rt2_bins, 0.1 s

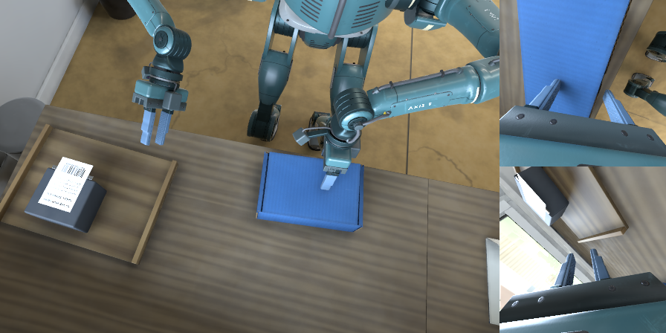R 514 -355 131, 82 -9 -57, -46 50 -74, 30. L 483 42 78, 19 1 -98, -98 -5 -19, 81. Base. Camera 799 -95 828, -35 -5 -93, -19 98 2

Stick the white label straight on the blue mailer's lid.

0 132 110 123 116 123 134 186 128 128 125 128 128 128 69 128 128 128
